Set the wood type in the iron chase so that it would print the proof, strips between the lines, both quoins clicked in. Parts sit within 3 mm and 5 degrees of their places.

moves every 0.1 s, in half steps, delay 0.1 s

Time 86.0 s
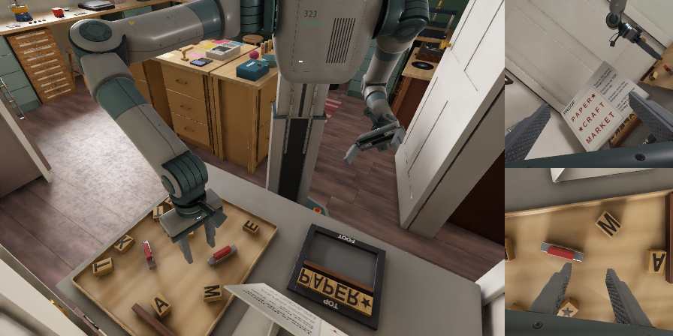C541 R466656346500600500426500433056e417551405 L586620405446485417433568531128e639627544

R330508502500520500500e453500560 Le502502499
R327516497499520502500
R326524493499520502500
R327530489499518502500
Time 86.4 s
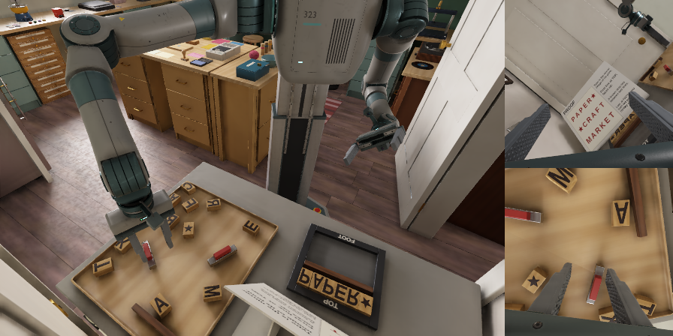C541 R438657346501600500419501442056e408551416 L586620405446485417433568531128e639627544

R334532487499518502500
R363526484499514502500
R398518487499512502500
R442510493
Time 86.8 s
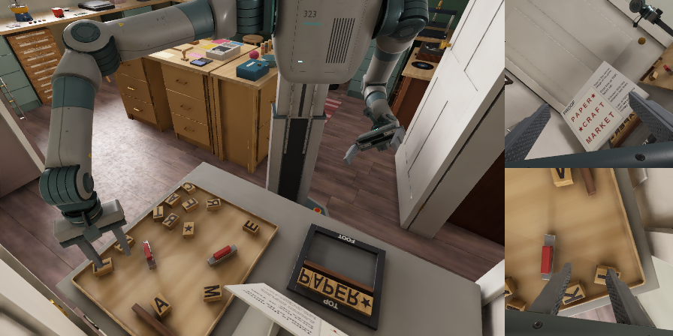C541 R411663344501600501413501451056e407556419 L586620405446485417433568531128e639627544

hold
hold
R500496500
hold
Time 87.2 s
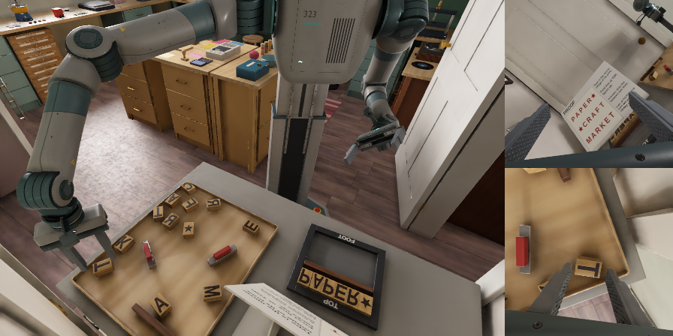C541 R403664343500600500412501453056e407558418 L586620405446485417433568531128e639627544

hold
R504502501498500501500
R506510502
R505522503
R503532503
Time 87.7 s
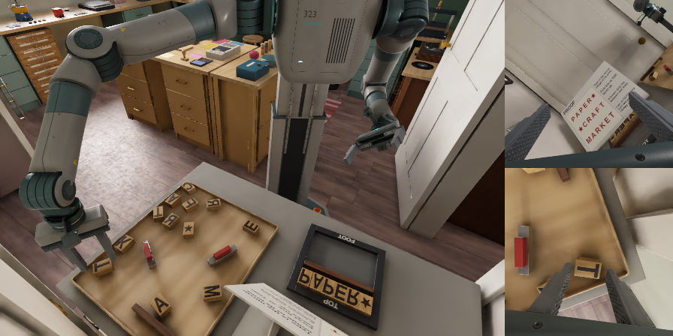C541 R404665343500600500412500453056e407558418 L586620405446485417433568531128e639627544

R501526502
hold
hold
hold
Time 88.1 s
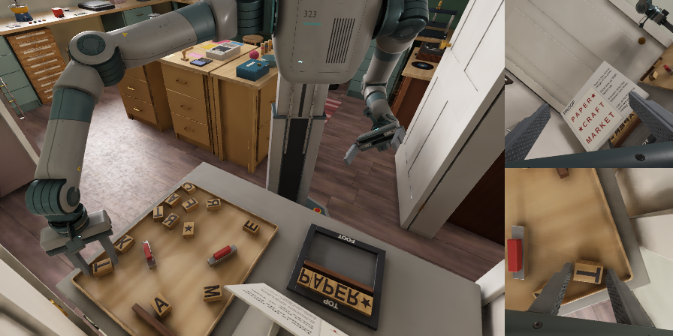C541 R404669343500600500412500453056e408560417 L586620404446485417433568531128e639627544

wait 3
R504496501
R506496502
hold
hold
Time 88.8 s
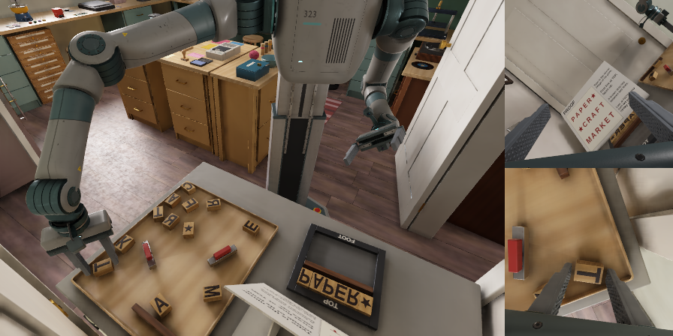C541 R404669343500600499412500453056e408560417 L586620405446485417433568531128e639627544

hold
R502498501500500500481
hold
hold
hold
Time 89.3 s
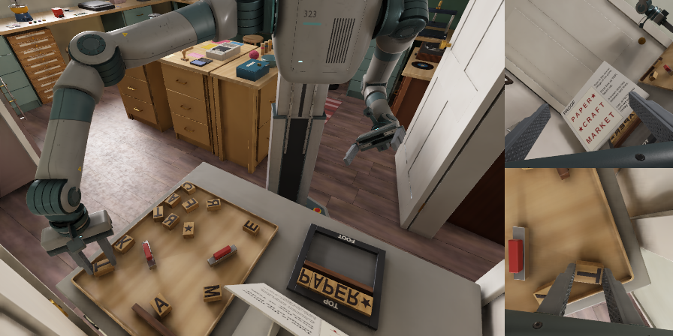C541 R404669343500600500412500453044e409560417 L586620405446485417433568531128e639627544

R501494502
R501480502e497482503
R506462502500500500490
R522442502500498500500
R547434504500494500500
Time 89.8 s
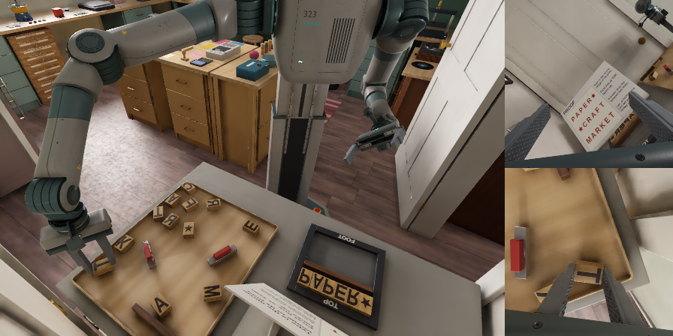C541 R404667342500600499412499453044e408558418 L586620404446485417433568531128e639627544

R586436502500490500500
R623446504500486500500
R650464503500484500500
R664478505502482501500
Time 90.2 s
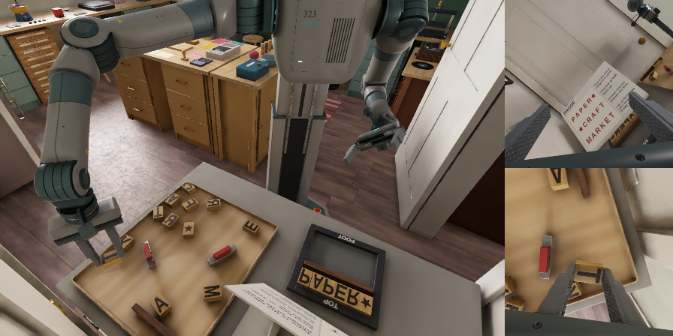C541 R415658343500600499414499449044e406552419 L586620405446485417433568531128e639627544

R671488504502480501500e533490453
R675494503501480498500e545492440
R675496505501480498500
R675498505501480498500
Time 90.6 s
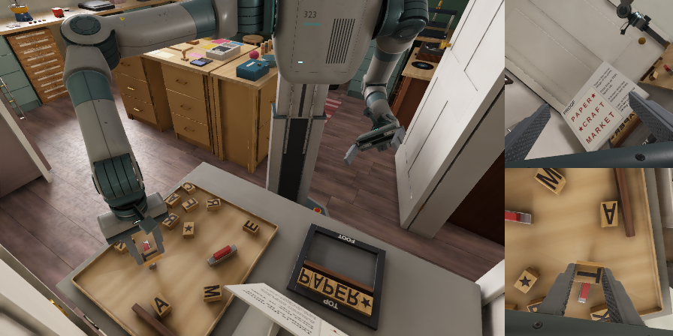C541 R442655343499600499420499440044e411550413 L586620404446485417433568531128e639628544

R675500505500480500500
R673498503500480500500e573504426
R675498503500480500500e588504420
R673498503500482500500e596504420
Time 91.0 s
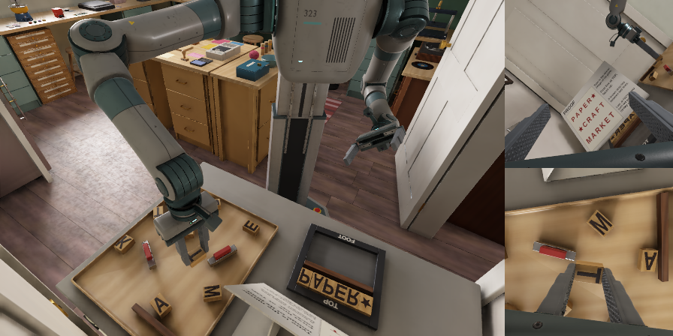C541 R471656344499600499427499432044e421551402 L586620405446485417433568531128e639627544

R675498505500482500500e604508422
R675498505501480498500e608510428
R673498505501480498500e614510431
R673498503501480498500
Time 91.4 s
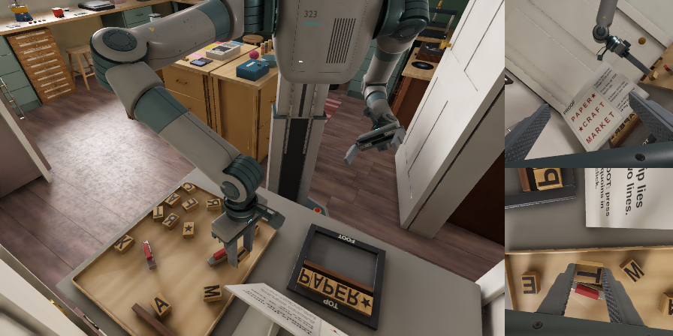C541 R499656344499600500435499424044e437552389 L586620404446485417433568531128e639627544

R673502505500480500500
R673506503498480499500
R673512505498480499500
R671520504498482499500
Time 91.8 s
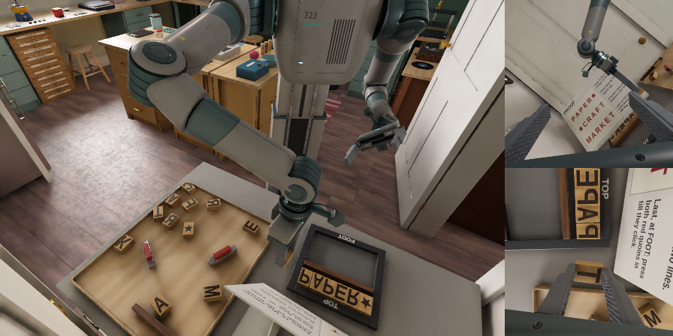C541 R527656344499600500444500417044e458554379 L586620404446485417433567531128e640628544

R666524505498482499500e650532472
R657524503498482499500e643530482
R629520504499484498500e623526489
R596514503
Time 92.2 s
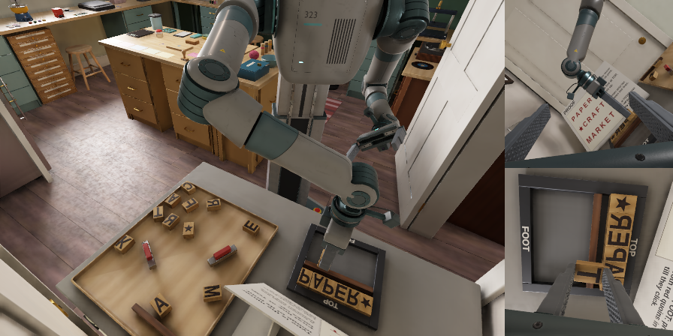C541 R555660345499600500453499412044e482559373 L586620404446485417433568531128e639627544

R555508502499494498500
hold
hold
hold
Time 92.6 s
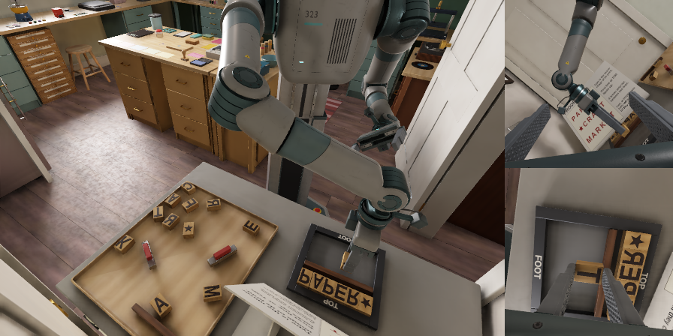C541 R567662345499600499457499410044e494562373 L586620405446485417433567531128e639627544

hold
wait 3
R495498503
hold
hold
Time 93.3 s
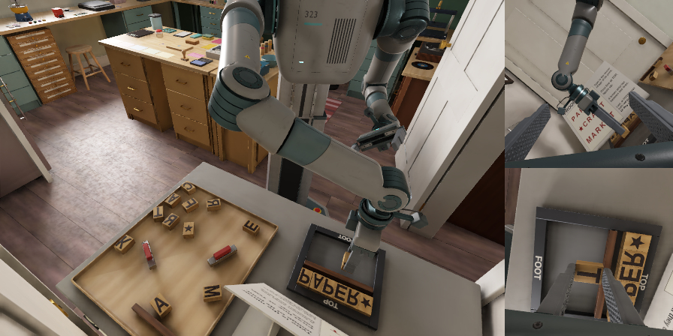C541 R567662345500600499458499409044e494562373 L586620405446485417433567531128e639627544

hold
hold
R498516501
R495532503
R495540503502500501500
